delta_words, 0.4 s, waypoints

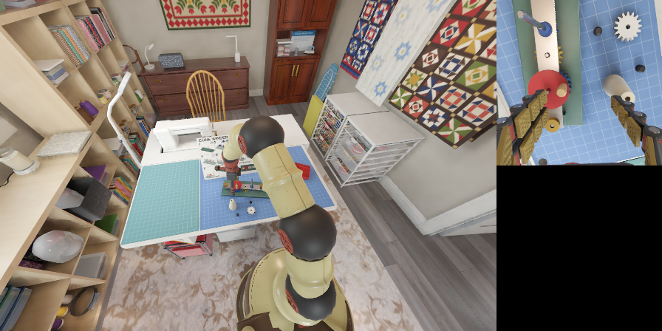R -84 860 551, 1 100 -1, -5 -1 -100, 88. Camera 988, 0 77 64, 100 0 0

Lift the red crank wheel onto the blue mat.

R right 8 down 25 away 52 tipaway 0
